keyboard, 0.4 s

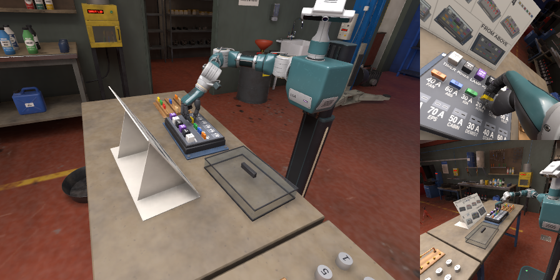R -63 470 937, 4 100 -1, -91 3 -41, 4, tips 14 35 124, 24 54 126, 6 55 125, -10 43 56, -22 42 51. Base. Camera 545, 3 53 85, 100 -5 0

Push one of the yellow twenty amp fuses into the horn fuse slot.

> d1 f6 x4
